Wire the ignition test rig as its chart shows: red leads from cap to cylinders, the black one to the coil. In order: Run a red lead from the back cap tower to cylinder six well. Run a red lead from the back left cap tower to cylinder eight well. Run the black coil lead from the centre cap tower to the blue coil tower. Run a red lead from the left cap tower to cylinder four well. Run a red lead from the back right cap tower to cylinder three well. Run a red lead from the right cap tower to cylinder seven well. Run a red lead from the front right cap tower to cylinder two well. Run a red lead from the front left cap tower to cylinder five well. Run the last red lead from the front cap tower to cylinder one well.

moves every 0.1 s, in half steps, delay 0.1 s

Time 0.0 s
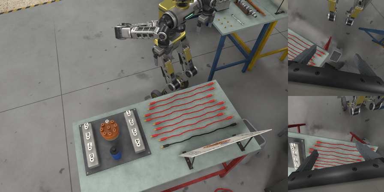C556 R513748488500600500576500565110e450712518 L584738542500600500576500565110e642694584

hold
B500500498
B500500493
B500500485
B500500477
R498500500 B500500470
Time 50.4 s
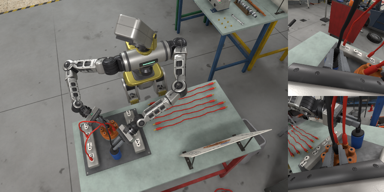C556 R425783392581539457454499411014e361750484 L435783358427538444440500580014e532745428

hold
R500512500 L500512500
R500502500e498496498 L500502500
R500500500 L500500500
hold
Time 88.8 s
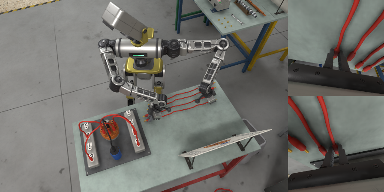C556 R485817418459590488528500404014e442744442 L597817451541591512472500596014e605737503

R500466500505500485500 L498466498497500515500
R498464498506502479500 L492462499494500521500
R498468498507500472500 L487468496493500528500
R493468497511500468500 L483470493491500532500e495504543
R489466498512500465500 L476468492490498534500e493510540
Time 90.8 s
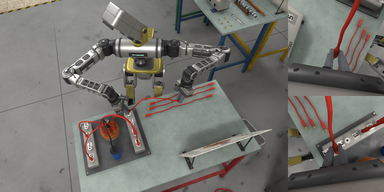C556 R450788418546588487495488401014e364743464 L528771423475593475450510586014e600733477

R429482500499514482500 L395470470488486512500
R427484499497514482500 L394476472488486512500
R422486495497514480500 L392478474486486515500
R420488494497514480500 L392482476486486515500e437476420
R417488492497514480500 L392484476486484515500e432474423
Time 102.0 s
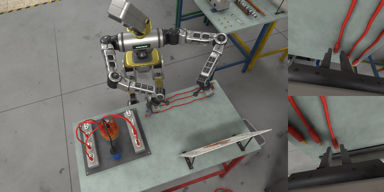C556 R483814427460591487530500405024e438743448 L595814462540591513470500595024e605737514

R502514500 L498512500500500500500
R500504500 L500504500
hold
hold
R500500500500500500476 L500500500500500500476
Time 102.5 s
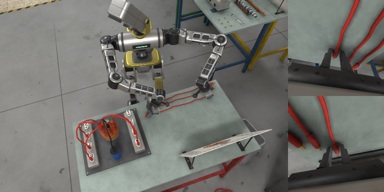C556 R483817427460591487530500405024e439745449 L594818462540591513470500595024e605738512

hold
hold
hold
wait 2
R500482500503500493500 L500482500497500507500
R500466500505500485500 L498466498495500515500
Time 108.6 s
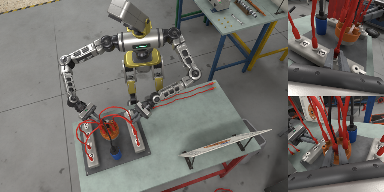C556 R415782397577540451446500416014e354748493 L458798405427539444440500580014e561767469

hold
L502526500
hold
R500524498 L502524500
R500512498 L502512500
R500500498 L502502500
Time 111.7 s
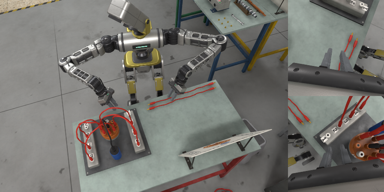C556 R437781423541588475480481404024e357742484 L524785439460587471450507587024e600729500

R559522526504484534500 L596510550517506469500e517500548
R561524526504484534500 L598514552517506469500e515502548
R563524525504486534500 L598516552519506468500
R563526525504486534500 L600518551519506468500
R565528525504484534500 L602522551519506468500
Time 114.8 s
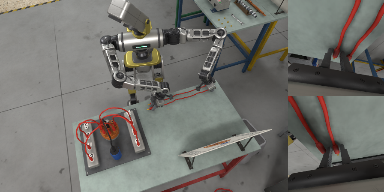C556 R491818441460591487532500405024e444745450 L601817477540590513468500595024e607739529

hold
hold
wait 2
R500482500503500493500 L498482500497500507500
R500466500506500487500 L496466499495500515500
R498462500508500478500 L491462497492500522500
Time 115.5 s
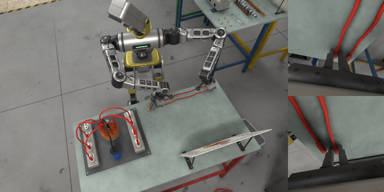C556 R491816441462592487532500405014e443744450 L601816477539591513468500595014e607739531

R496468499510500474500 L489468496492500526500
R493470497511500470500 L483470493489500532500
R491468497512500465500 L476468492488500535500
R485466497512500463500 L465468488488500537500
R477468494512502463500 L450466482488500535500
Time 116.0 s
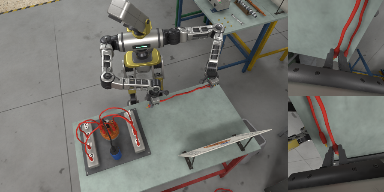C556 R490807440487599496532500405014e426741446 L597807476514599504468500595014e606740543

R468470491511504468500 L432462471487496531500
R462470492507506472500 L414460460486492527500
R460472493502508477500 L407460453487492520500
R458476493501510482500 L405460454490490514500
R458480493501510484500 L403462454490488512500
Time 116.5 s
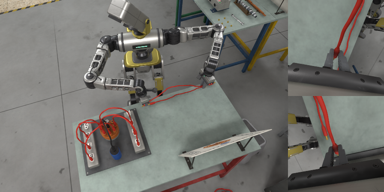C556 R481798438516599502528497404014e401741449 L578797467487599492464503593014e606739540

R456482491501510484500 L403466454488488512500
R454482490499510482500 L401470456488490512500
R451484488499512482500 L399472457488490514500e495472434
R449486487501512482500 L397472457488488514500e489466427
R447488487501510482500 L399474457486486515500e485468427
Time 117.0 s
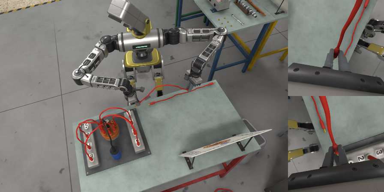C556 R468793436532595499517493402014e382742458 L550787455477596481454507588014e607734523

R443488486499510482500 L397478459486488515500
R440488484499512482500 L397478459486488515500
R438490482501512482500 L395480459486486515500
R436492481501512482500 L395482459486486515500
R431492478499512480500 L395484459486486515500e453478415
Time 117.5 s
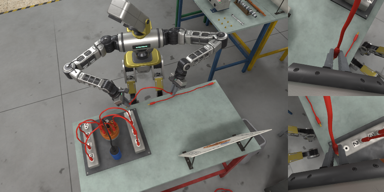C556 R451790432549587494504491400014e362744476 L519781443468588465441511580014e597725496

R427494478499512480500 L395482459487486517500e443478417
R425494477500512480500 L395484459485486517500e437486420
R420494473500512480500 L397486459485484517500e427496421
R416492472500514480500 L397486459485484517500
R412494471500514478500 L396486461483484517500
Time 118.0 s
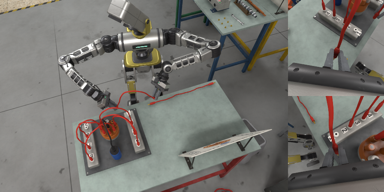C556 R432788426563577488492491401014e354743490 L493777433462579451431511571014e583721478

R409494469498514478500 L398486461483484517500
R405494468498514478500 L397486459483482517500e411520443
R401494467498514478500 L400486461483482519500e406522451
R398494465498512478500 L402484464483484519500e408524461
R398496465500512478500 L409484467485484517500e407526470
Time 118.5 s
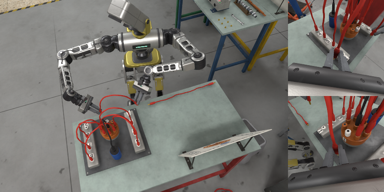C556 R407786418575562478477493403014e350742500 L465773423459563435419508558014e559727462

R398496465500512480500 L411486469484482515500e404524476
R398496465499514480500 L413486469483484517500e408526484
R406500464499512482500 L417488468484486515500
R445512465500510486500 L430500458488488512500
R490522465500506490500 L444516447491490508500
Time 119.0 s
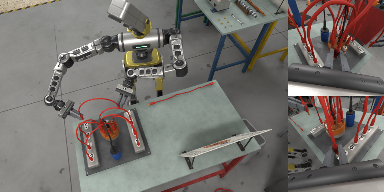C556 R379785409583546468465498406014e353746494 L440770416460547421411502546014e533733457

R521526472 L464524445
R537526479 L479524451
R534522486500502500500 L489522461500500500500
R527514489 L495516472
R513506494 L500508486
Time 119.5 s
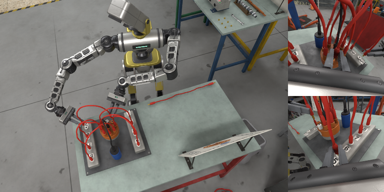C556 R383791402584542465462500408014e356751488 L429775403462543418409500542014e521740457

L501502496
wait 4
L500500500
hold
hold
R500506500 L500506500498500500500
R500516500 L500516502
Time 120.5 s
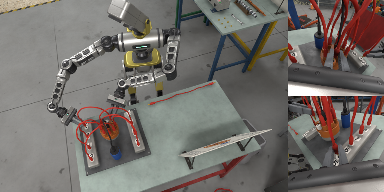C556 R384792401584542465462500408014e357751488 L429776402462543418409500542014e520741458

R500522500 L500522502498500502500e498508500
R500522500 L500522500
R500514500 L500514500
R500508500500500500500
hold
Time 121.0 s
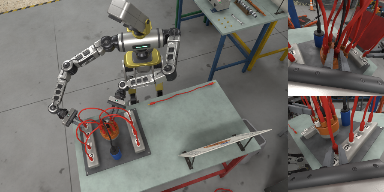C556 R384796401584542465462500408014e358753487 L429780402462541417409499542014e520743458

hold
R500506500 L500506498
R500516500 L500516500
R500528500 L500526500
R500534500e507506493 L500534500
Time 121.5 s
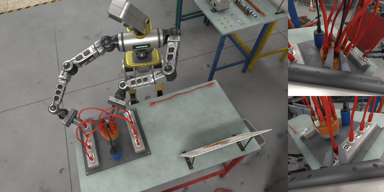C556 R384798401584541465462500408014e358754486 L429782402462540417409499542014e520744458

R502536500 L500534500502500498500
R502536500 L500534500
hold
L500526500
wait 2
R500514500 L500514498
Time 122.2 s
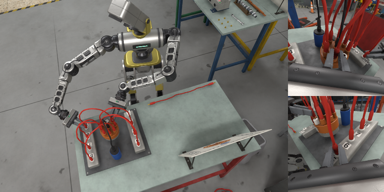C556 R384799401585539464461499408014e359755485 L429783402462538416409500542014e519746458

R500502500 L500502498
R500500500 L500500500
L500500500
hold
hold
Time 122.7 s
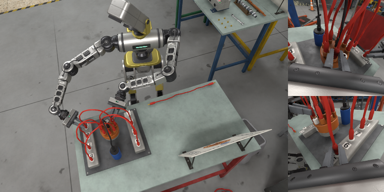C556 R384799401584541465462500408014e358754486 L429783402462541417409500542014e520745458

R500498502
R500498502500500500510 L500500500500500500510
R500498502500500500507 L500500500500500500507
hold
hold
R492500501 L503498508
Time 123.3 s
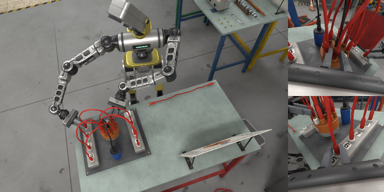C556 R384799401584542465462500408021e358753486 L429783402462541417409500542021e520745458

R481496505 L509494519502500500500
R470480511 L515480530
R458458515500500502500 L517458540
R463444523501498506503 L530444545502500498503e533458494
R484444533502496510500 L547444551507504493500
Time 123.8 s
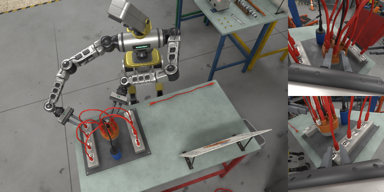C556 R377793404583543465462500408023e357751488 L432777409462542418409500542022e524742457

R517460542501494518500 L569464549510506488500
R553486546501490526500 L587496544515508483500
R575506548501488530500 L598516538519510480500e589472511
R579510545502488532500 L602522535519510480500e595468518
R576508541499488531500 L604524537519510480500e596472526
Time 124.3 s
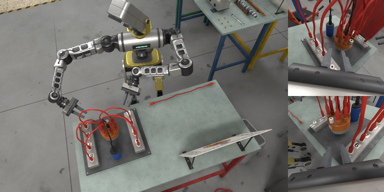C556 R388787415575560472470493405024e350742501 L454773421463556426413507549024e543732457

R574508538499488531500 L604522535519510478500e595476532
R571506536501490528500 L603522533521512478500e590478539
R569504533501490528500 L606520534521510480500e590476547
R566504529501490528500 L606518534519510480500
R566504527501490528500 L605518532519510480500
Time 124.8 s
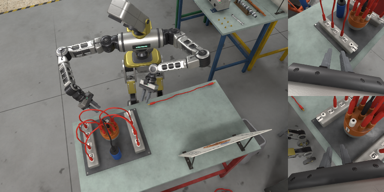C556 R407789425557579479482487402024e349740504 L483778430469574441420513558024e568725467

R564502527501490526500 L605518532519510480500
R561502526501490526500 L606518534519510480500e569490567
R561504524503490526500 L606518534519510480500e563492570
R563504521503490526500 L606518534519510480500e559500573
R560504520501490526500 L606518536519510480500e554506574
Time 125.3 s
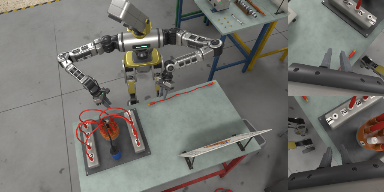C556 R424790432537592484495485401024e353742493 L511783439478588457429516568024e589723484

R561504522501492526500 L606518536517510479500e545510573
R561506522501492526500e550500424 L606518538519510478500e539516570
R562506520501490526500 L606518538519510480500e535516573
R562506520500490524500 L605518541519510480500
R565510521502490524500 L603518543519510478500
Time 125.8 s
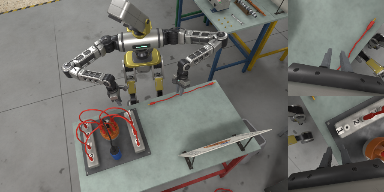C556 R441791437514598487507486401024e365743473 L540787449492596473439516578024e601726504

R564512519502492524500 L603520545519510478500
R566512519501492526500 L601522545521510478500
R569514520501490526500 L600524549521510478500
R571518520500490524500 L598526552521510478500
R573520522500492524500e614484458 L597528556521512478500
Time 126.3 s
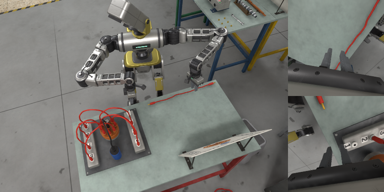C556 R459795442492599489519490402024e389744454 L567793462509599491450513586024e606733522

R575522521500492524500e622466466 L594528559520512476500
R579526521500490524500e626464478 L590530563520512476500
R581530520500490524500e630478491 L585532566520510476500
R577528521500492522500e626486502 L576532564519510478500
R568526518501492518500e610492513 L565528558515510481500
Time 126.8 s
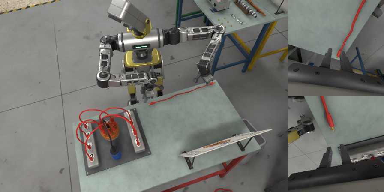C556 R480802448469594487528496404024e423738446 L591801479529595507462505592024e607740538

R555522515500494514500 L551522548514508485500
R540518509500496510500 L534518535510506488500
R525512506501496506500 L522510521507502493500
R511504502500498502500
hold
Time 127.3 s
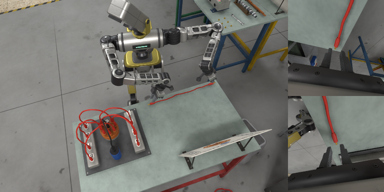C556 R492806450460591487533501405024e444738450 L602806488539591514467500594024e605742547

hold
R500500500 L500500500
R500502500 L500504500
R500516500 L500516500
R500532500 L500532498500502498500
R502540500 L500540498
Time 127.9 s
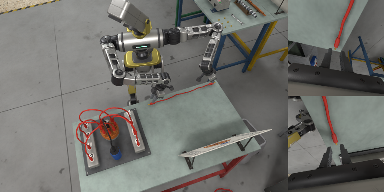C556 R492807450460591486533500405024e445739450 L602808488539591514467500594024e605742546

R502540500 L500540500
R500534500 L500532500
R500524502 L500524500
R500512500 L498514500
R500504500 L500504500
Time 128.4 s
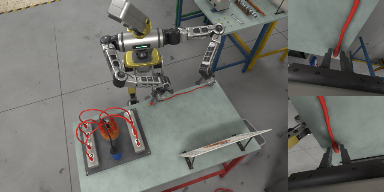C556 R492817451460591487533500405024e446744451 L602817488540590514468500595024e606741542

hold
R500500500500500500476 L500500500498500500476
hold
L500500500500500500500
hold
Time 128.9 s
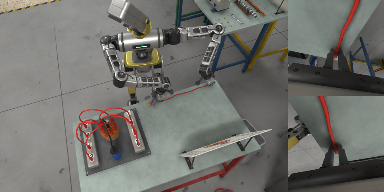C556 R492817450460591486533500405014e446745451 L602818488540591513468501595014e606741543

hold
hold
R500482500503500491500 L498482498497500507500
R500466500505500485500 L496466499495500515500
R498464500506500479500 L492462499492500522500
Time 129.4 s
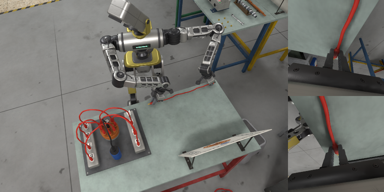C556 R492814450465593488533500405014e442743449 L602814488535593511468501595014e605741547

R496468501510500474500 L489468496491500528500
R493468497513500467500 L483468493489500532500
R491466495514500465500 L474466492488500535500
R483466495512500463500 L463466486488500537500
R476468492512502463500 L450468480488500537500
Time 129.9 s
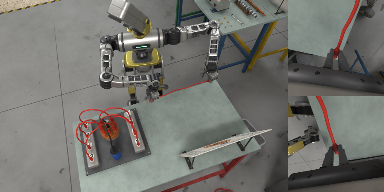C556 R490805450494600497533499406014e421740446 L596805486506600502468500595014e602744556

R467466485508508466500 L430462472487498533500
R460464479502516467500 L415458464487496531500e505504483
R457464475497522470500 L405458458488496526500e511500468
R455468473496524474500 L402460452490498524500e515492457
R455470473494526475500 L402464448490498522500e515486449
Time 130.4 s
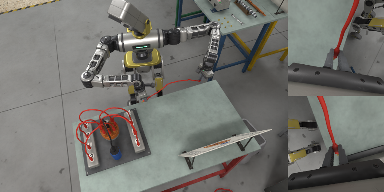C556 R479795444524597496517492402014e394741452 L573794476479597491465502594014e604744550

R455472473494526475500 L399468447490496522500
R453474474494526475500 L399470445490496522500
R451476474494526475500 L399474445488496524500
R451476474494526475500 L399478443488496524500
R451476474494526475500 L399480443488496524500
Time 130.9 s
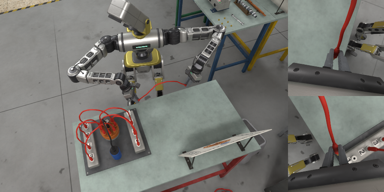C556 R467789438542589483492485401014e376742462 L548787463462591482462503592014e607738536

R449478474494526475500 L399482443488496524500
R447478475494526475500 L399484443488496522500e489472415
R445476473494526475500 L399488443488496522500e482468412
R442478472494524475500 L399492443488496524500
R440478470494524475500 L397494445488494524500
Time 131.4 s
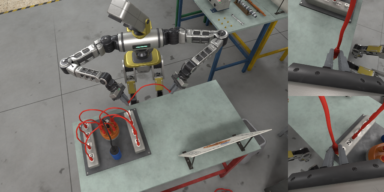C556 R453782431556576466465484408014e359742481 L520783448444578472458503591014e605730513

R438476468494526475500 L395496447488494522500
R433474467492526475500 L394498452488496522500
R427474466492526475500 L394500454488496524500
R423474465494526475500 L391504460488496524500
R418472462494526475500 L390506464488496524500
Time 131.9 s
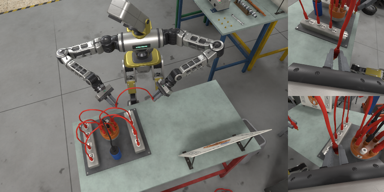C556 R434775422561558447440489420014e350740501 L491782435430561463454501589014e593730489

R416472460494526475500 L389510469486496525500
R421476457494524477500 L393516470488496522500e436608450
R451492454495518483500 L407522470491496518500e434592461
R485510452496510490500 L423528467494496511500e436570469
R515520457499504496500 L440530470e443550475
